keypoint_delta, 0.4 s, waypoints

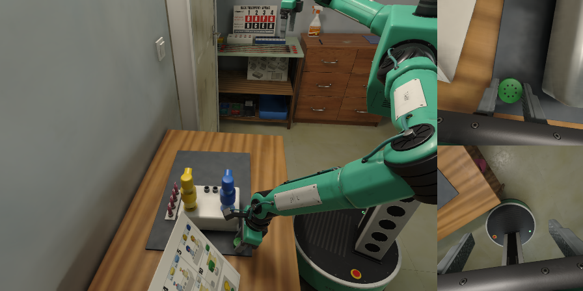R 280 288 1133, 0 100 0, 48 0 88, 110. L 48 734 442, -34 94 4, 9 -1 100, 33. Base. Camera 764, -1 62 79, 100 2 0

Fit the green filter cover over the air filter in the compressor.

R500500500500500500500500500 L499470499500501494501501507 B500500500
